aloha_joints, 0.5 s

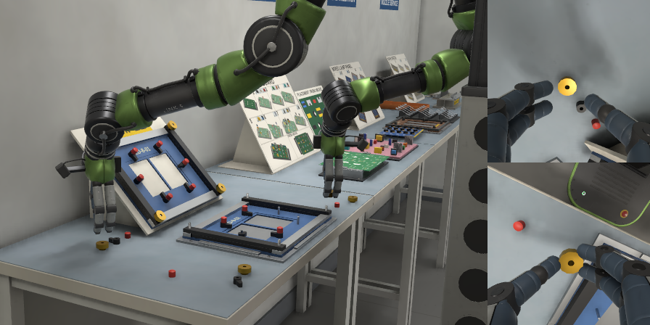R joints -35 -27 101 -40 -82 -76, 268 -174 58, 0 0 -100, -50 87 0, 16, tips 0 -17 146, 12 17 147, -12 16 147. L joints 15 18 54 41 -54 105, 588 298 53, 0 0 -100, 77 -64 0, 33, tips 0 26 145, 12 -25 147, -12 -24 146. Torso joints 825. Base. Camera -228 1308 468, 43 -88 -22, -89 -45 3
[0.265, 0.321, 0.937, 0.713, -0.943, 1.838, 0.26, 0.000, 0.026, 0.145, 0.012, -0.025, 0.147, -0.012, -0.024, 0.146, -0.618, -0.465, 1.766, -0.702, -1.426, -1.322, 0.13, 0.000, -0.017, 0.146, 0.012, 0.017, 0.147, -0.012, 0.016, 0.147, 0.825, 0.000, 0.000, 0.000]

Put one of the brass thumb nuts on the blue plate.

[0.265, 0.320, 0.939, 0.713, -0.944, 1.839, 0.26, 0.000, 0.025, 0.146, 0.012, -0.025, 0.147, -0.012, -0.024, 0.146, -0.890, -0.420, 1.754, -0.696, -1.456, -1.331, 0.01, 0.000, -0.010, 0.144, 0.012, 0.010, 0.145, -0.012, 0.011, 0.145, 0.825, 0.000, 0.000, 0.000]
